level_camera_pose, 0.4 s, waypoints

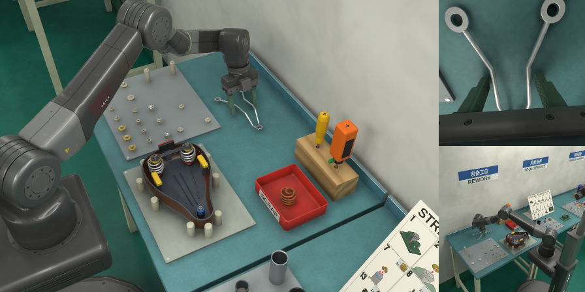R 62 994 1143, 12 97 -21, 88 0 48, 66. Base. Camera 1002, -1 72 70, 100 1 0
R516748536512597479588500548066 B500500500

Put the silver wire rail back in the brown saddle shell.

R516748536511597479588500548038
